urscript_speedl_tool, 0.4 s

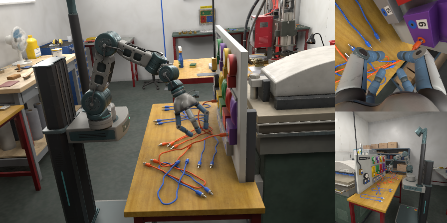R 85 537 1162, 39 85 -36, -4 -37 -93, 48, tips 0 -34 157, 33 0 157, 0 34 158, -34 0 157. Base. Camera 1522, -3 36 93, 100 7 0

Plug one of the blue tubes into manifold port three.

speedl(in_tool([-0.070, -0.079, 0.015, -0.57, -0.34, 0.84]), a=5)
rq_move(176)
set_thumb([0.000, 0.000, 0.000])
set_index([0.000, 0.000, 0.000])
set_middle([0.000, 0.000, 0.000])
set_ring([0.000, 0.000, 0.000])
set_base([0.000, 0.000, 0.002])
